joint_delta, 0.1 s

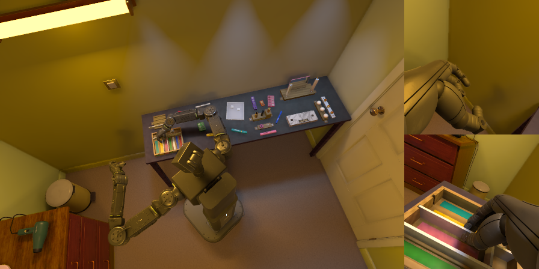R joints 77 33 -93 84 113 -43 -18, 523 -8 31, -28 24 -93, 49 87 8, 4, tips 13 31 104, 17 47 105, 5 47 106, -8 36 47, -18 35 43. L joints 100 91 -95 132 52 -48 114, 501 303 222, 49 -59 -64, -77 -64 0, 24, tips 13 -14 91, 13 -65 92, 5 -36 62, -8 -34 55, -18 -33 50. Torso joints 623. Base. Camera -323 172 1586, 39 -25 -89, -66 -74 -8

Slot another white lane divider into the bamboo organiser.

R500500500500500500500510t500495500i502505500m500505500r500499503l500499502 L500500500500500500500501t500500500i500499500m500500500r500500500l500500500 B500500500
